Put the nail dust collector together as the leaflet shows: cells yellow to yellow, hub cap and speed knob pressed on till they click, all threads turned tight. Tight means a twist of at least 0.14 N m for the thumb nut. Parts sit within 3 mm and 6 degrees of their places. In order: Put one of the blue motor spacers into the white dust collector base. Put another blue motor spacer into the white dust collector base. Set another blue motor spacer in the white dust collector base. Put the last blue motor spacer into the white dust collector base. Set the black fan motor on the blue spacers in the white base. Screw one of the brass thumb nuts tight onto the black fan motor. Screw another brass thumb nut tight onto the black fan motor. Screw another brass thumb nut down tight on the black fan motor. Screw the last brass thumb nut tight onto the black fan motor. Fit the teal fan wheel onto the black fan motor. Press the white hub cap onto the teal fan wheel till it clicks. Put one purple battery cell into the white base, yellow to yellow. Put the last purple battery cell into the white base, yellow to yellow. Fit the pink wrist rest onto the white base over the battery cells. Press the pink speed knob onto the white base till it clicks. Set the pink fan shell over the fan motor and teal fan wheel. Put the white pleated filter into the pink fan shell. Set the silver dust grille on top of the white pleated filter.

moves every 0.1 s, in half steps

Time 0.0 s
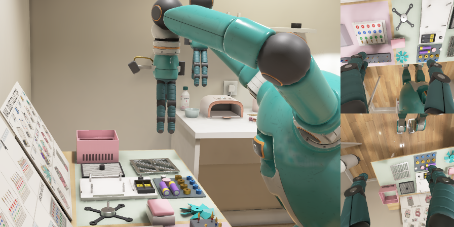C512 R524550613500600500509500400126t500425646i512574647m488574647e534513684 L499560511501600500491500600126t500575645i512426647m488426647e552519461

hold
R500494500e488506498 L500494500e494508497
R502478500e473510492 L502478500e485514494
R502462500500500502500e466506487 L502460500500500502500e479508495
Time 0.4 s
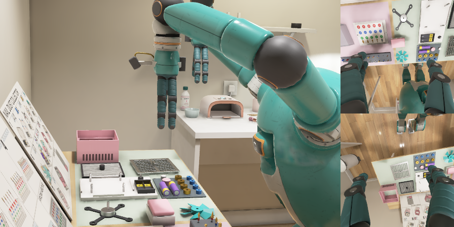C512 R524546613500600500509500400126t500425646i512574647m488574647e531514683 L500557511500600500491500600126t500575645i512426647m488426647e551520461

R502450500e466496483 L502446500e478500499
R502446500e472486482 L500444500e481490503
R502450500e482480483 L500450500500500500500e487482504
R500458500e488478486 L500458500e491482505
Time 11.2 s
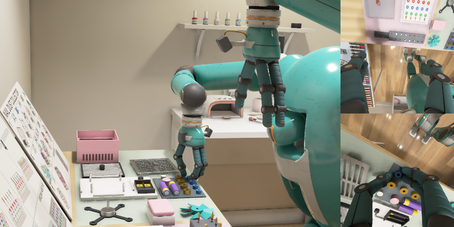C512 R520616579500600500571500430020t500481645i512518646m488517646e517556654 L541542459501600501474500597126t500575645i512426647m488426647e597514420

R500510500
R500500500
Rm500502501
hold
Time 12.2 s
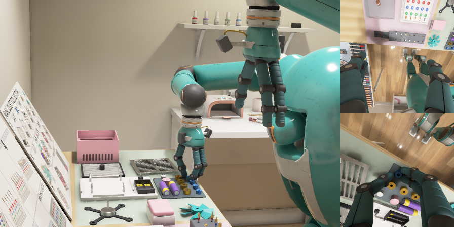C512 R519616579500600500571500430013t500485645i512515646m488514646e517556655 L541542459501600501474500597126t500575645i512426647m488426647e597514420

Rt500505500i500496500m500496500
Ri500496500m500497500
Rt500503499i500498500
Rt500506498i500496499m500496499
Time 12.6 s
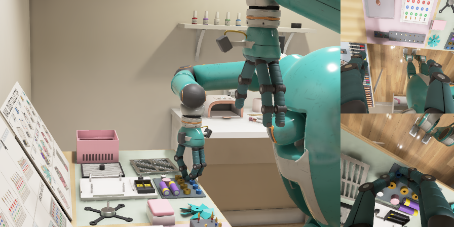C512 R519616579500600500571500430007t500488645i512512646m488511646e517556655 L541542459501600501474500597126t500575645i512426647m488426647e597514420

Rt500508497i500494498m500494498
hold
Ri500494498m500494498
hold
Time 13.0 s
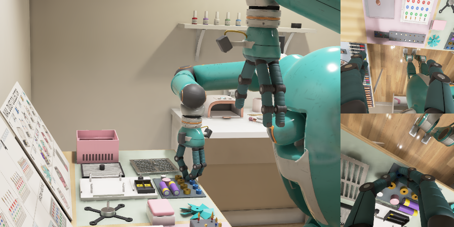C512 R519616579500600500571500430004t500490645i512511646m488510646e517556654 L541542459501600501474500597126t500575645i512426647m488426647e597514420

Ri500495498m500495498
R500498500t500505498
R498490500500502500500
R488476497500508500500
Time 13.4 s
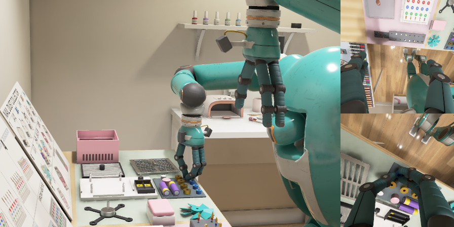C512 R519616579500600500571500429004t500489645i512511646m488510646e517556654 L541542459501600501474500597126t500575645i512426647m488426647e597514420

R473464494500518500500i500496499m500496499
R449456488500532500500
R424454482500546500500
R402460475500560500500
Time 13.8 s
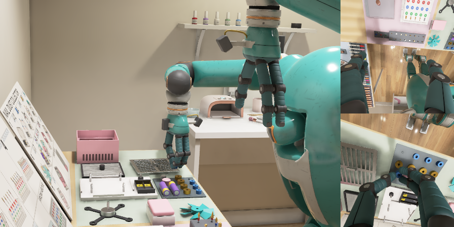C512 R509607577500600500553500415004t500490645i512511646m488510646e514552652 L541542459501600500474500597126t500575645i512426647m488426647e597514420

R388470472500570502500t500504498
R384484473500572502500t500504499
R386496472500570502500t500503499
R400508477500562502500i500497499m500497499
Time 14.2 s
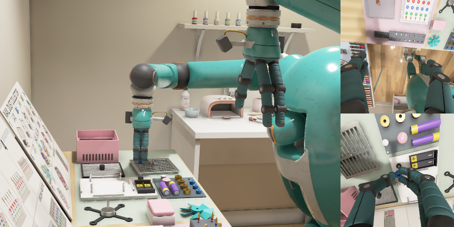C512 R482603570501600500497500400004t500489645i512511646m488510646e509552641 L541542459501600500474500597126t500575645i512426647m488426647e597514420

R418516482500552502500
R445516486500536502500
R467512492500520502500t500503499i500498499m500498499
R484508497500508502500
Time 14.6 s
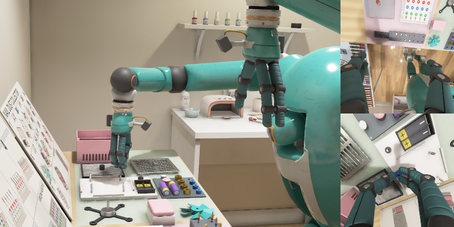C512 R471606567501600500475501403005t500489645i512511646m488510646e506554633 L541542459501600500474500597126t500575645i512426647m488426647e597514420

hold
R500500500500500502500
hold
hold
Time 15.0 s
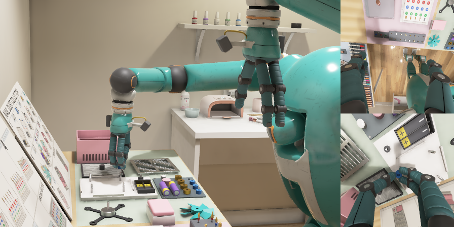C512 R471606567500600500474500403005t500489645i512511646m488510646e506554633 L541542459501600501474500597126t500575645i512426647m488426647e597514420

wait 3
R502500496
R501500492
R501500490
R499502492e498494496
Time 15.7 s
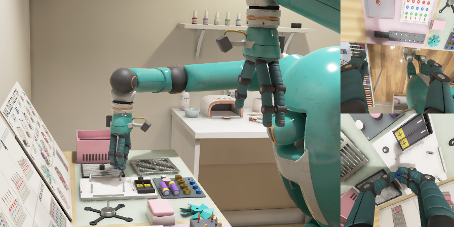C512 R471606566500600500474500403005t500489645i512511646m488510646e506554632 L541542459501600501474500597126t500575645i512426647m488426647e597514420

R500506496
R500508500
R502510500
R500510500
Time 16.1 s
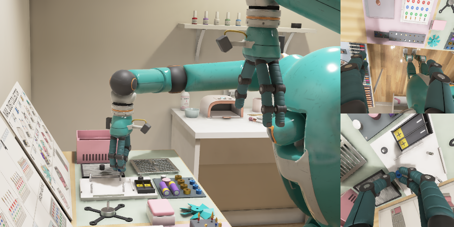C512 R471607566500600500474500403005t500489645i512511646m488510646e506554632 L541542459501600501474500597126t500575645i512426647m488426647e597514420

R500512500
R500512500
R500510500
R500510500
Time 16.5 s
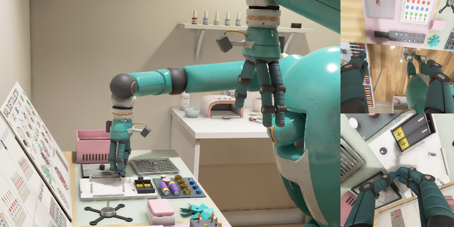C512 R471610566500600500474500403005t500489645i512511646m488510646e506555632 L541542459501600501474500597126t500575645i512426647m488426647e597514420

R500510500
R500510500
R500510500
R500512500
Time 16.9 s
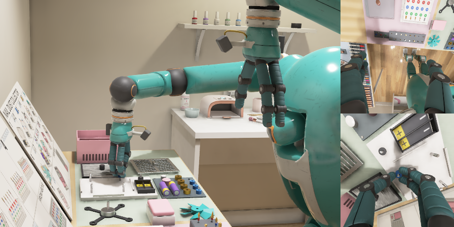C512 R471612566500600500474500403005t500489645i512511646m488510646e506556632 L541542459501600501474500597126t500575645i512426647m488426647e597514420

R500512500
R500510500
R500510500
R500510500
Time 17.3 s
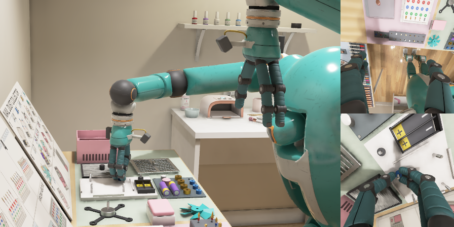C512 R471614566500600500474500403005t500489645i512511646m488510646e506557632 L541542459501600501474500597126t500575645i512426647m488426647e597514420

R500510500
R500500500
hold
hold
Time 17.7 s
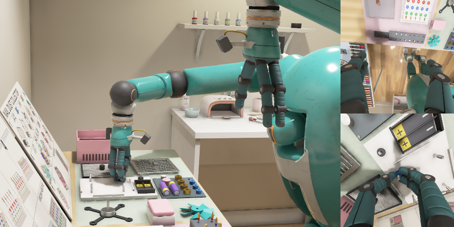C512 R471615566500600500474500403005t500489645i512511646m488510646e506557632 L541542459501600501474500597126t500575645i512426647m488426647e597514420

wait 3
Rt500502499
Rt500501500i500499500m500499500
Rt500499500i500501500m500501500
Rt500498500i500503500m500503500
Rt500496500i500504500m500504500
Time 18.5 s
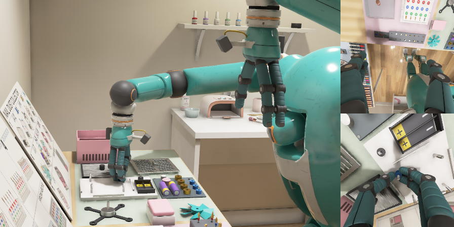C512 R471614566500600500474500403007t500488645i512512646m488511646e506557632 L541542459501600501474500597126t500575645i512426647m488426647e597514420

Rt500495500i500505500m500505500
Rt500493500m500505500
Rt500494500i500503500m500504500
Rt500497500
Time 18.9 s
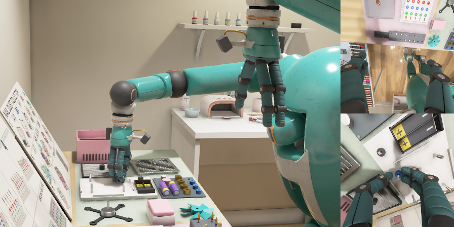C512 R471615566500600500474500403019t500481645i512517646m488516646e506557632 L541542459501600501474500597126t500575645i512426647m488426647e597514420

Rt500500501
Rt500501500
R500496500
R500490500
R500478500
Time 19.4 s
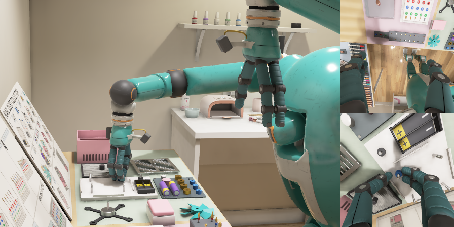C512 R471614566500600500474500403020t500481645i512517646m488518646e506557632 L541542459501600501474500597126t500575645i512426647m488426647e597514420

R502470500
R508466499500498500500
R520468501500494500500
R542474505500488500500
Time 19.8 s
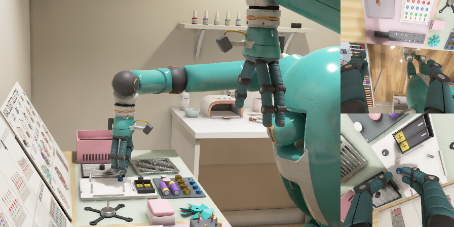C512 R473607566500600500476500403020t500481645i512517646m488518646e506554633 L541542459501600501474500597126t500575645i512426647m488426647e597514420

R567484507500480498500
R597496511500472498500
R617506513500464500500
R627516513500462500500
